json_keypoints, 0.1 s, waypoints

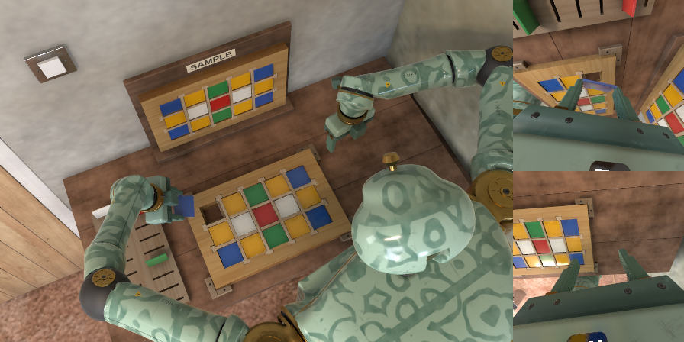R 395 -216 225, 0 1 -100, 0 -100 -1, 72. L 511 214 128, -1 -40 -91, 86 -47 20, 55. Base. Camera -21 288 1384, 36 -21 -91, -55 -84 -2
{"right": {"points": [394.7, -217.0, 345.0, 395.1, -170.4, 225.3, 394.9, -262.4, 224.8]}, "left": {"points": [512.2, 262.4, 237.4, 543.5, 196.3, 135.2, 479.0, 231.3, 120.3]}, "base": [0.0, 0.0, 0.000]}

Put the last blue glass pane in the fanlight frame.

{"right": {"points": [394.9, -217.0, 344.8, 395.4, -170.1, 225.2, 395.2, -262.0, 224.4]}, "left": {"points": [507.5, 249.3, 215.2, 531.1, 180.3, 114.5, 470.5, 202.1, 106.3]}, "base": [-0.1, -0.8, 0.001]}
